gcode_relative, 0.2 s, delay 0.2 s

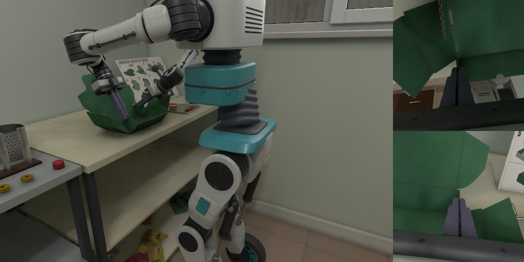R 519 -100 855, 83 0 -56, 0 -100 0, 2. L 420 107 853, -50 0 -87, 1 -100 0, 2. Base. Camera -336 837 1143, 47 -82 -33, -87 -50 -1

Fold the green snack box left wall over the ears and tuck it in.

T1 G91 G1 X-2.7 Y-0.7 Z-0.5 A-0.1 B-1.6 C0.0 S0.0
T2 G91 G1 X0.7 Y-0.5 Z0.1 A0.0 B0.8 C0.1 S0.0
